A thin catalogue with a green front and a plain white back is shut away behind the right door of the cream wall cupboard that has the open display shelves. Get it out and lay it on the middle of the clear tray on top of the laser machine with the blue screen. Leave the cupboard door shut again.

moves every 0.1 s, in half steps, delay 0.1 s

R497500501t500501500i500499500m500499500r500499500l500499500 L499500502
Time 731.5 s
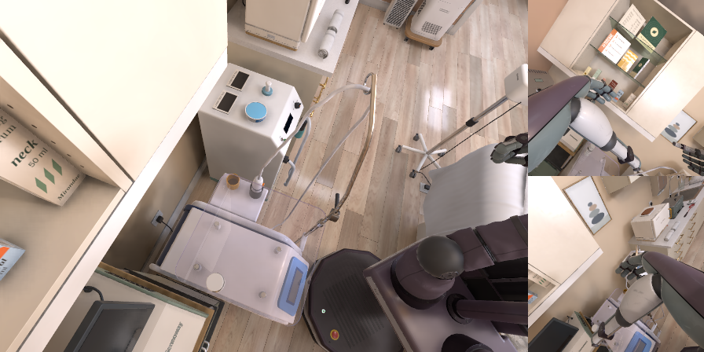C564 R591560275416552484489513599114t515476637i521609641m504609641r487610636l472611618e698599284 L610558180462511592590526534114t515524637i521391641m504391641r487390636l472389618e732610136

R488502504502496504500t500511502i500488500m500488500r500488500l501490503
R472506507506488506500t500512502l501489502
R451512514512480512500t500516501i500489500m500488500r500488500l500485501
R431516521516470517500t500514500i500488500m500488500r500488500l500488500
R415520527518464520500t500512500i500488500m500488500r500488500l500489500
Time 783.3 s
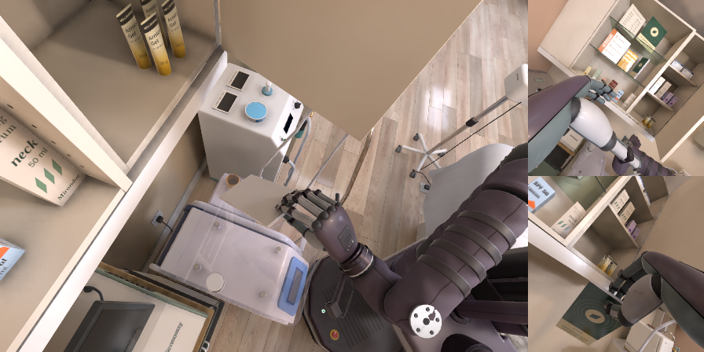C564 R525625286439548563468412535000t517525638i521541640m503540639r488541635l472545621e632587296 L610558180462511592590526534114t515524637i521391641m504391641r487390636l472389618e732610136

R513630487487518487500t499527492i495475483m502488491
R511630490488516488500
R510632495489516491500
R509632496489514491500
R509624496489512491500
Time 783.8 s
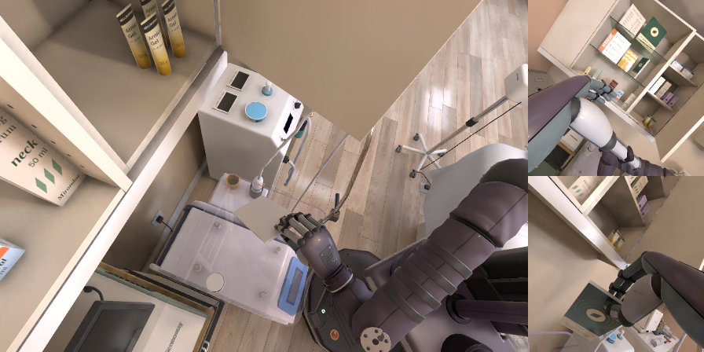C564 R528652284451558565465419547001t516524638i521540640m504539639r488541635l472545621e617588286 L610558180462511592590526534114t515524637i521391641m504391641r487390636l472389618e732610136

R509610494491510492500
R510588492493506493500
R510566492493504493500
R511550490491502495500
R512540488491500495500
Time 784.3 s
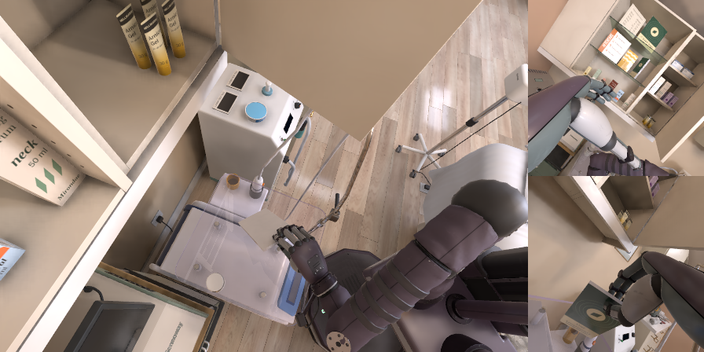C564 R530672282457564563464424554001t516524638i521540640m504539639r488541635l472545621e606592280 L610558180462511592590526534114t515524637i521391641m504391641r487390636l472389618e732610136

R511532486491500495500
R510524487491500495500
R509516489i495476483r500498499
hold
hold
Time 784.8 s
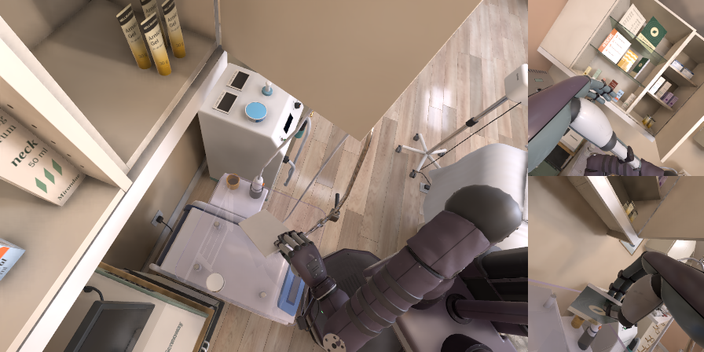C564 R532678279460569560462428558001t516522639i520538639m504538638r488540634l472545621e604593278 L610558180462511592590526534114t515524637i521391641m504391641r487390636l472389618e732610136

R502498501499500497500
R502498501t500530490m501490493
hold
R502498501500500500500
hold
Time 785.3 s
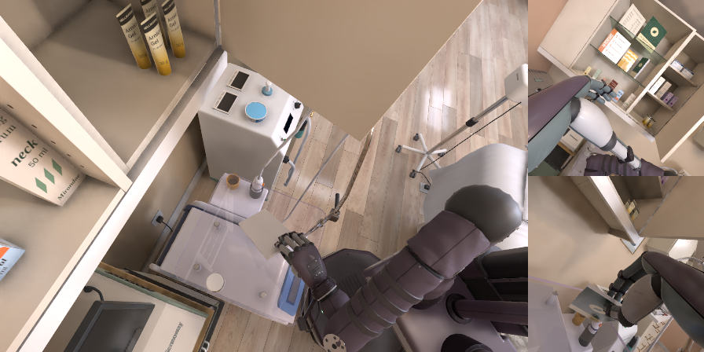C564 R532678279460570560461428558001t516522639i520538639m504538638r488539634l472545621e604593278 L610558180462511592590526534114t515524637i521391641m504391641r487390636l472389618e732610136

hold
hold
R501500503
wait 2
R506510494497500498500t500516497i497487492m501495497
R511522486493500496500t500501500i500500501m500499500
R517542476490500494500t500498500i500502500m500502500r500502500l500502500
R520556472486500492500t500497500i500504500m499504500r500505500l500505500
